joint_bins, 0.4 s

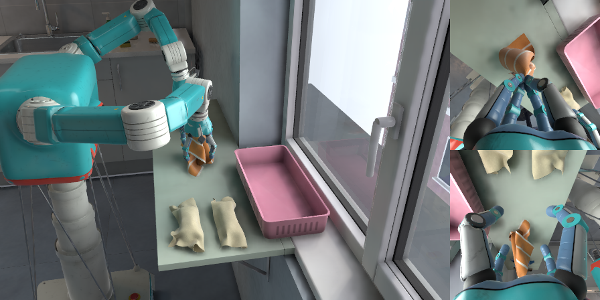R joints 90 59 -77 107 104 -73 -70, 448 -152 173, -1 23 -97, -70 69 17, 89, tips 0 -51 123, 51 0 123, 0 51 123, -51 0 123. L joints 116 43 -97 106 -79 69 88, 453 78 207, 22 0 -98, 97 8 22, 0, tips 0 6 125, 8 0 127, 0 -7 128, -4 0 124. Torso joints 386. Base. Camera 335 -1285 768, 15 87 -47, 98 -18 -1

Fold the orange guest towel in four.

133 115 124 124 122 123 138 182 128 128 128 128 128 128 128 128 128 128 128 128 116 142 122 138 120 122 122 0 128 128 128 128 128 128 128 128 128 128 128 128 128 128 128 128
